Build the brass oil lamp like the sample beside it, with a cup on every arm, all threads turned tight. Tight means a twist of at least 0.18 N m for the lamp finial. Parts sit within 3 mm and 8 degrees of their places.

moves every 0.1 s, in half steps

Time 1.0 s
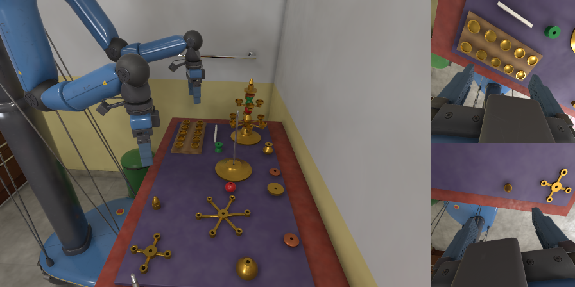C533 R454597387500600500527500404094e382563411 L481597492500600500527500404094e403551505

hold
R508494506501500496500 L499494510501500496500
R524488513503502489500 L499484524504500487500
R544478524504506482500 L496474541507502476500
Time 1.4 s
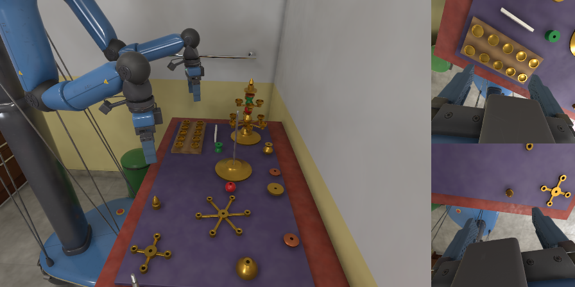C533 R458595388506600501526500403094e382563410 L481595496507600502527500404094e401552506

R558468533506508475500 L493466555509502469500
R566462538507508470500 L493460564510502465500
R569462538509508469500 L494458565510502465500
R571462540507506467500 L494458565510502465500
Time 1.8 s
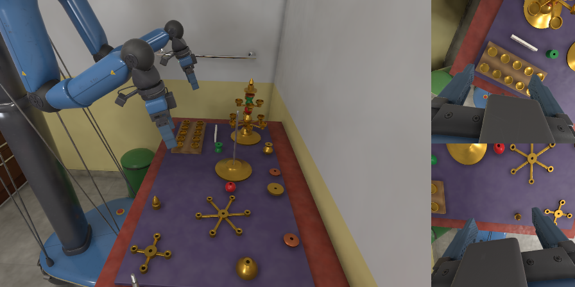C533 R473587397528596505520500402094e385563409 L479586510533594508525500403094e387558510

R571462540507506467500 L494458562510502465500
R571462537507508467500 L494456562509502463500
R571460537506508469500 L494456562509502463500
R569458535506508469500 L493462555509500469500
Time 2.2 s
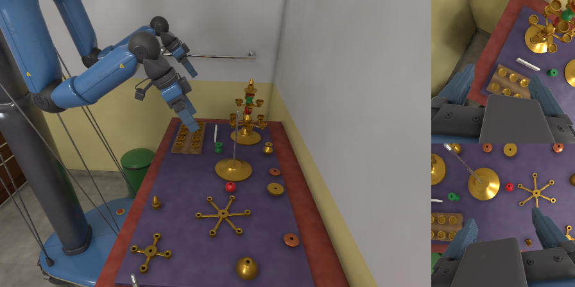C533 R489579405550586507514500401094e387563409 L478576523557581513523499403094e373562513

R569460535504508467500 L494470542508500475500
R559466531503506472500 L499480527506500483500
R545474523501504479500 L500492511
R527484513501504487500
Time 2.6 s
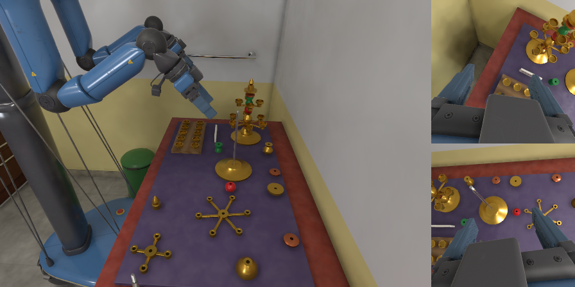C533 R500572411566575506509500400094e390563409 L478573528565574516523500403094e367562513

R510494504
R501498501501500499500
hold
hold
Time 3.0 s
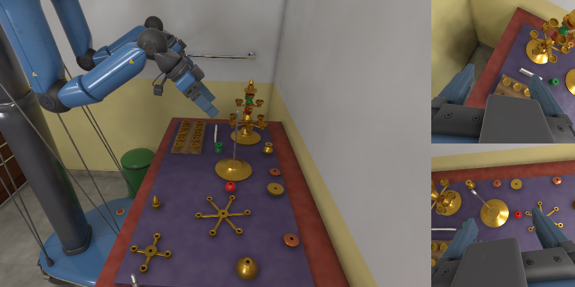C533 R501571412566575506509500400094e390563409 L478573528565574516524500403094e367562513

hold
B500499498
B503494489
B508484474
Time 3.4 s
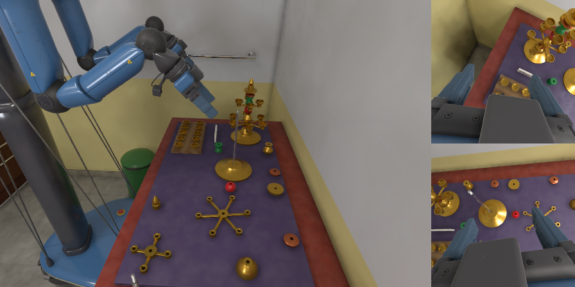C533 R500571408567574504506500400094e390563407 L480573525566574514521500402094e368562512

B512473457
B515465444
B516461437
B517461436
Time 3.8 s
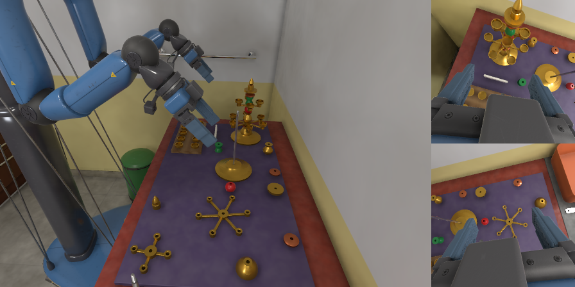C533 R501572368566575493489500401094e391563390 L501573487567574503504500400094e387562497

R497500497 B515464440
L492496506 B513470449
B509478463
B505489480
